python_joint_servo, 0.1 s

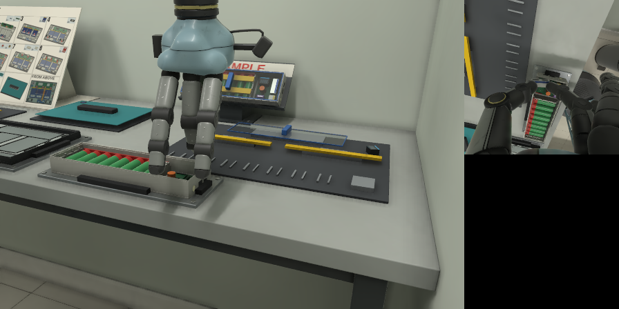R joints -27 26 -30 126 31 31 98, 584 34 83, 6 6 -100, -56 -83 -8, 16, tips 0 -21 176, 30 113 166, 0 19 179, -30 113 166. Torso joints 449. Base. Camera 397 -522 269, 37 86 -34, 92 -39 2
arm.servo_j([-0.478, 0.449, -0.516, 2.202, 0.543, 0.549, 1.711])
arm.gripper.move(0.016)
arm.move_thumb(0.000, -0.021, 0.176)
arm.move_index(0.030, 0.113, 0.166)
arm.move_middle(0.000, 0.019, 0.179)
arm.move_ring(-0.030, 0.113, 0.166)
torso.move(0.449)
base.move(0.000, 0.000, 0.000)

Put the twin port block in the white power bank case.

arm.servo_j([-0.502, 0.457, -0.532, 2.262, 0.600, 0.491, 1.811])
arm.gripper.move(0.001)
arm.move_thumb(0.000, -0.018, 0.176)
arm.move_middle(0.000, 0.014, 0.178)
